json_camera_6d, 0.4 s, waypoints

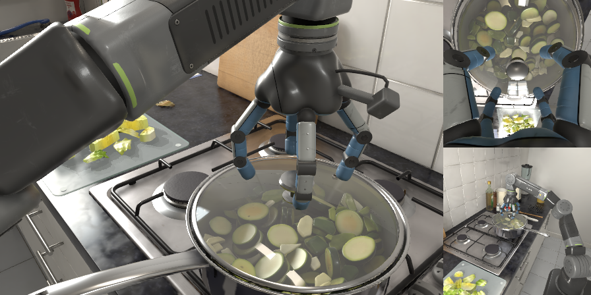R 90 26 506, 2 87 50, -100 -1 6, 96, tips 0 -55 146, 57 0 146, 0 57 146, -57 0 146. Camera 1370, -2 -86 -50
{"arm": {"position": [0.090, 0.026, 0.506], "rotation": [-0.060, 0.498, -0.865, -0.998, -0.013, 0.061], "gripper": 0.096, "thumb": [0.000, -0.055, 0.146], "index": [0.057, 0.000, 0.146], "middle": [0.000, 0.057, 0.146], "ring": [-0.057, 0.000, 0.146]}}

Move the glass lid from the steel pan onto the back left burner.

{"arm": {"position": [0.092, 0.047, 0.516], "rotation": [-0.060, 0.504, -0.862, -0.998, -0.011, 0.063], "gripper": 0.072, "thumb": [0.000, -0.046, 0.146], "index": [0.038, 0.000, 0.146], "middle": [0.000, 0.038, 0.146], "ring": [-0.038, 0.000, 0.146]}}
